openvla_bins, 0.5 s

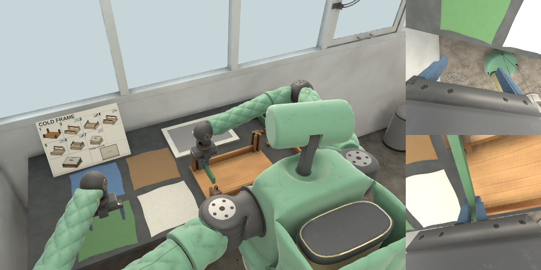R 8 147 1541, 3 77 63, 92 -27 29, 11. L -359 325 1200, 3 77 63, 92 -27 28, 110. Base. Camera 1235, -3 -77 -63

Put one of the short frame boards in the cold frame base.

128 138 137 128 128 128 0 128 128 128 128 128 128 255 128 128 128
